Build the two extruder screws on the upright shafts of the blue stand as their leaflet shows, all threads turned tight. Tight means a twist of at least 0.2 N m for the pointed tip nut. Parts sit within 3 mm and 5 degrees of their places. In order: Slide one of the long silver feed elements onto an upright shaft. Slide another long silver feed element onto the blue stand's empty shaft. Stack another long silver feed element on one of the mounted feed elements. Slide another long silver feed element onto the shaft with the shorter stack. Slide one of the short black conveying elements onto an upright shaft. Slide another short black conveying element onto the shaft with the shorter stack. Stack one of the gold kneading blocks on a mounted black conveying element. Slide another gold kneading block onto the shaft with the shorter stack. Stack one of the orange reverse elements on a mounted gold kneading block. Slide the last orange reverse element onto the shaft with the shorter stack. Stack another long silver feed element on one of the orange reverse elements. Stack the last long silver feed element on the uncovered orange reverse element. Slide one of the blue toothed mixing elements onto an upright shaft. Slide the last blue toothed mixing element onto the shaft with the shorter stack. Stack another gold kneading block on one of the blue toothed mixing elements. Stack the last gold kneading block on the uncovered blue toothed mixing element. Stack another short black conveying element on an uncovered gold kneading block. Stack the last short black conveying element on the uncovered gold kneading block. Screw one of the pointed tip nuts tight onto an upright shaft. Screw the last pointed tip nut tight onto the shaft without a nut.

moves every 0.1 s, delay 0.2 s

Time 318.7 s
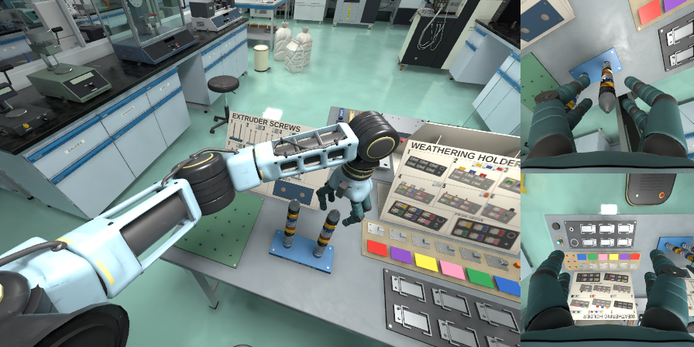C546 R626566272500600500405500532112t519434631i519566631m481566631r481434631e617529197 L549613330500600500577500436045t519531631i519469631m481469632r481531631e475573316 E519546

L494500501500469500500
hold
hold
L498499499
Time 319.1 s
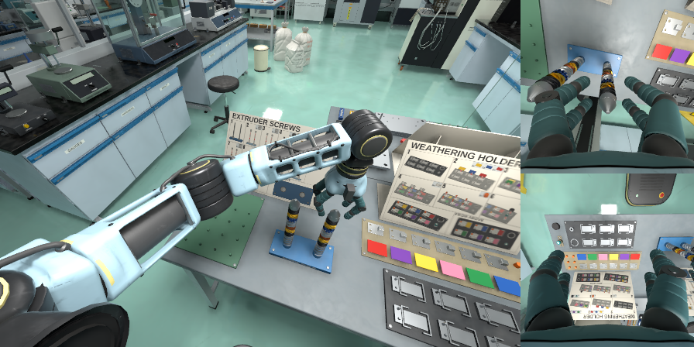C546 R626566271500600500405500532112t519434631i519566631m481566631r481434631e617529197 L547613331500600500599500488045t519531631i519469631m481469632r481531631e474577316 E519546

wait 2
L499499499500501500500t500494500i500506500m500507500r500494500
L499500499500502500500t500487500i500512500m500513500r500487500
L499500499500503500500t500487500i500512500m500513500r500487500
Lt500487500i500512500m500514500r500487500
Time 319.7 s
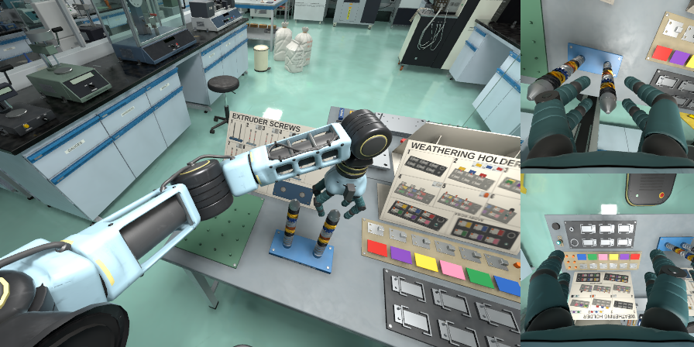C546 R626566272500600500405500532112t519434631i519566631m481566631r481434631e617529197 L547613331500600500599500488043t519530632i519470631m481471632r481530632e474577315 E519546

L499499499500502500500t500494499i500507500m500507499r500499499
L499499499500503500500t500495500i500505500m500501499
L499500499501503500500t500497499i500503499m500508497r500492498
L499499500501503500500t500491497i500513495m500519493r500480494
